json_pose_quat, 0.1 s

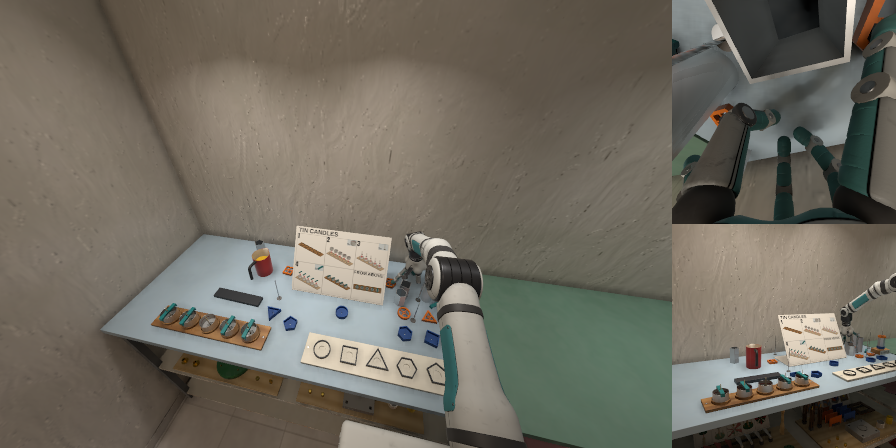R 802 -38 878, 15 -24 -96, 99 7 14, 25, tips 0 -21 146, 114 -37 128, 12 16 146, -12 16 146, -113 -36 129. Base. Camera 30 204 1709, 79 16 -59, 19 -98 0
{"arm": {"position": [0.802, -0.038, 0.878], "rotation": [0.137, 0.681, 0.718, -0.035], "gripper": 0.025, "thumb": [0.000, -0.021, 0.146], "index": [0.114, -0.037, 0.128], "middle": [0.012, 0.016, 0.146], "ring": [-0.012, 0.016, 0.146], "little": [-0.113, -0.036, 0.129]}, "base": [0.000, 0.000, 0.000]}

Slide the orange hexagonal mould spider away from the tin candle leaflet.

{"arm": {"position": [0.805, -0.043, 0.877], "rotation": [0.138, 0.682, 0.717, -0.035], "middle": [0.012, 0.017, 0.147], "ring": [-0.011, 0.016, 0.146], "little": [-0.113, -0.037, 0.129]}}
